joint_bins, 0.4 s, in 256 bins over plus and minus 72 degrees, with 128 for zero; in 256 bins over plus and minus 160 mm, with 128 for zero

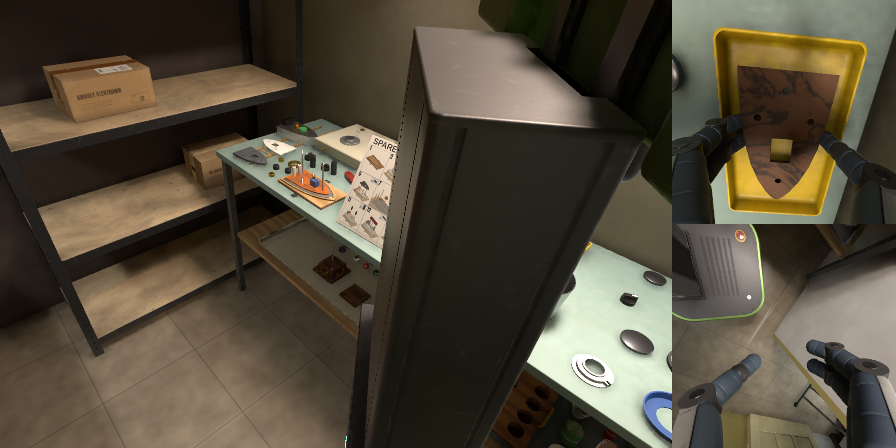R joints -3 -48 130 0 -104 1, 161 -216 2, 31 1 -95, 95 4 31, 49, tips 0 -34 146, 12 32 147, -12 32 147. L joints 65 44 34 16 -41 155, 387 834 27, -1 0 -100, 66 75 0, 78, tips 0 46 145, 12 -50 147, -12 -48 146. Torso joints 677. Base. Camera -185 -285 775, -7 81 -59, 99 12 4

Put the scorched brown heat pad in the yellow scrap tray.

128 128 128 128 128 128 100 128 128 128 128 128 128 128 128 128 128 129 126 128 129 127 171 128 148 130 128 110 129 128 111 129 128 128 128 128
